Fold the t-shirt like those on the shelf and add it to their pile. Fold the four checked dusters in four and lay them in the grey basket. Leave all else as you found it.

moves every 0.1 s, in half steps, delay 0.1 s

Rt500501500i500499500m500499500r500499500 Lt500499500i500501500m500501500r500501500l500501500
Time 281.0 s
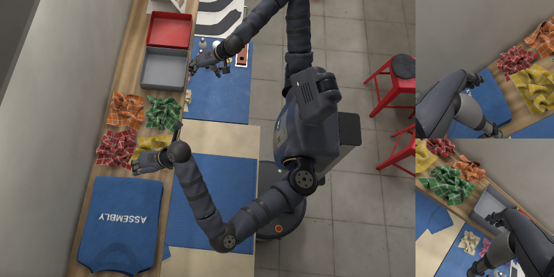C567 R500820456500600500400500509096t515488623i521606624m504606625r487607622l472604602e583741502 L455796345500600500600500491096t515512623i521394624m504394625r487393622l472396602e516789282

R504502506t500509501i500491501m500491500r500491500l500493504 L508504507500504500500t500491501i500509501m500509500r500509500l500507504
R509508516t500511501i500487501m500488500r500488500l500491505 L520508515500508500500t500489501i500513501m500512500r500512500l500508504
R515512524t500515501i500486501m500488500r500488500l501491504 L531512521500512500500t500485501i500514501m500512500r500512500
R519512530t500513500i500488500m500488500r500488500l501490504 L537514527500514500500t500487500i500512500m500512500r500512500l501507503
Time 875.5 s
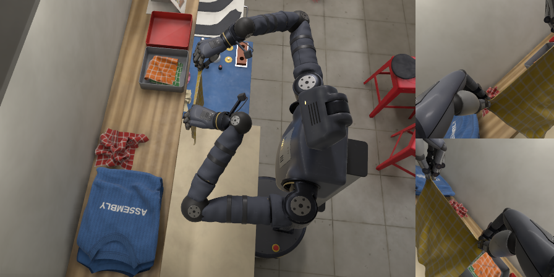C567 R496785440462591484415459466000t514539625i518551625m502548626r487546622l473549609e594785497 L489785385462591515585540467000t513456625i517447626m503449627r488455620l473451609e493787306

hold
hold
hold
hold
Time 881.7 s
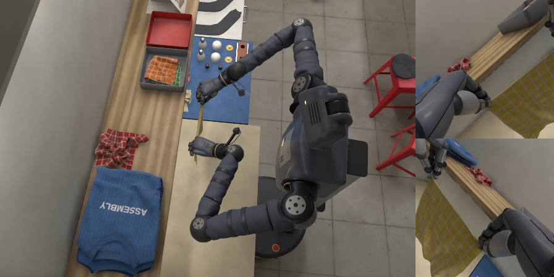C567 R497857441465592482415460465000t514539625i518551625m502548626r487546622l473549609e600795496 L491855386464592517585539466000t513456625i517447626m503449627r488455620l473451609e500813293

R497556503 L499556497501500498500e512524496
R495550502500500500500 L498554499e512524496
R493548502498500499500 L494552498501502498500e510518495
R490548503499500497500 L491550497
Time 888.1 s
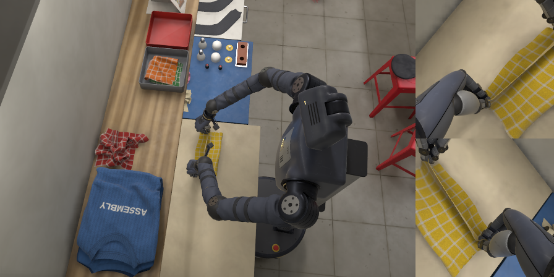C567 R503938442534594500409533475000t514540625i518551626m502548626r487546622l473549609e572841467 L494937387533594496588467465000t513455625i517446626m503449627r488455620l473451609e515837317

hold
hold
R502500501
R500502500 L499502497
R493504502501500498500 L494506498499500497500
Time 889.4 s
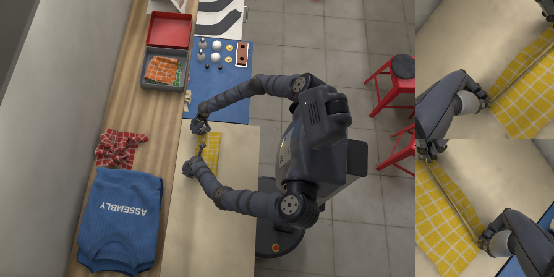C567 R499943442542591502412542476000t514540625i518551626m502548626r487546622l473549609e562843458 L490943388542591493585459467000t513455625i517446626m503449627r488455620l473451609e521839327

hold
L498500499500500500500
hold
hold
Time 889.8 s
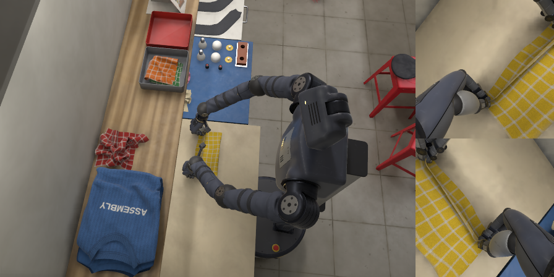C567 R498944442543590502413542476000t514540625i518551626m502548626r487546622l473549609e562843457 L490944388542590493584458467000t513455625i517446626m503449627r488455620l473451609e523840328

hold
Rt504523490m502493496r500501500
Rt503515494i502493497m502499498r500506500l499505500 Lt504486494i503512496m501504496r499494501l499495500
Rt502499498i502507501m501511500r500511500l497513501 Lt503504499i503500499m500493498r499485502l498485501
Rt501488499i502516501m500518499r500518500l499518500 Lt502517500i502488499m500484499r499480502l499482500
Rt500485500i502515500m501517500r500513500l500513500 Lt501519499i501483500m500483499r500487500l500484500
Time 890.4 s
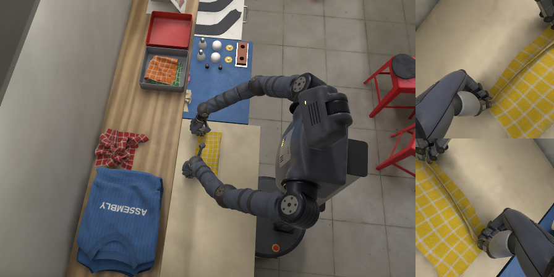C567 R498944442543590502413542476000t515540624i520554626m504553626r487554622l471557610e562843457 L490944388542590493584458467000t514458625i520447626m504446626r487445622l471442610e523840329

Rt500486501i501512499r501510500l501507499 Lt501517499i501484499m501489500r501490500l501492499
Rt500494501i501505499m501504500r500505500l501505499 Lt500507500i501494500l501496499
Rt500499500i500502500m500502500
Rr500502500 Lt500499500r500499500
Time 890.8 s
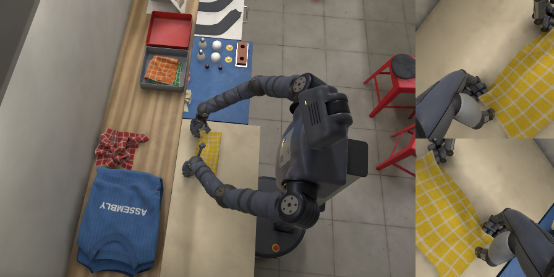C567 R498944442543590502412542476027t515526625i521568625m504567625r487567622l472568609e562843457 L490944388542590493584458467028t515475624i521432625m504433625r488433622l472431609e523840328

Ri500499500
Lt500499500m499498500
R497500501 L498500499e505506498
R496500501499500502500 L496500499499500502500e506508496
R496498501m499502501 L496500499501500503500e501504496
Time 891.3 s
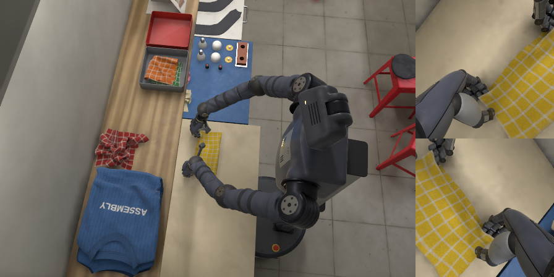C567 R498944442543590502412542476026t515526624i521567625m504567625r488568622l472570609e562843457 L490944388542590493584458467027t515474624i521432625m504432625r488432622l473430609e523840328

R495498502501500503500 L496498501501500503500
R493498502501500504500 L494498500501500503500m500500501
R494498500499500504500t500497500i500503500m500502500r500503500l500502500 L494498500501500503500t500502500i500498500m500498501r500497500l500498500
R495494502499500504500 L494494498502500505500
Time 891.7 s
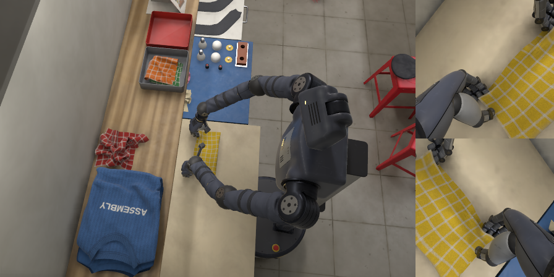C567 R497943442540591502412540476026t515526624i521567625m503568626r488568622l472570609e562843457 L489943388540591494585460466027t515474624i521432625m504431625r488432622l473430609e523841328

R495490502498500506500r500502500 L494490498502500505500r500498500
R493486502497500508500 L492486497502500507500
R492482504497500508500 L491484497502500507500t500501500
R494480504497500508500 L492482497504500508500
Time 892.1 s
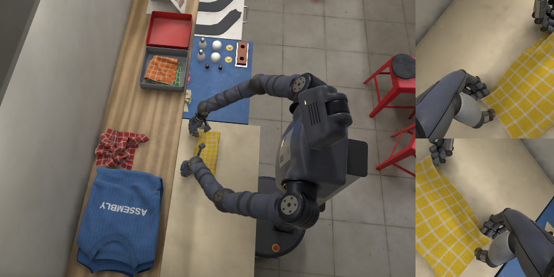C567 R495941443537593501410536475031t515524624i521570625m504570626r488571622l472572609e563842459 L487942388537593495587464466031t515476624i521430625m504430626r488430622l472428609e521840324

R497480503497500508500 L496480499504500508500
R501478503499500508500 L501478498504500508500
R506478502499498508500 L505478498503500510500
R508478501497498509500 L510476497501500509500
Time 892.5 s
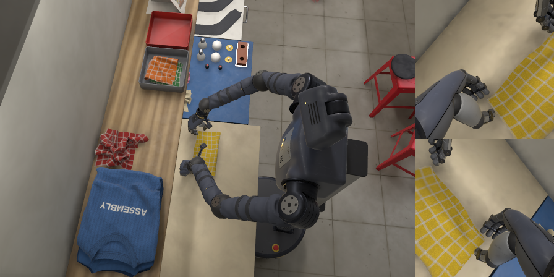C567 R494937443531595500408530475032t515524624i521570625m504570626r488571622l472572609e567841463 L486937387531595497589470465031t515476624i521430626m504430626r488430622l472428609e518839317

R510474501497498509500 L511474498501502509500
R513476500499496508500 L511476498501502509500
R511478499499496508500 L510478497502500507500
R509480499497498508500 L510480497502500505500
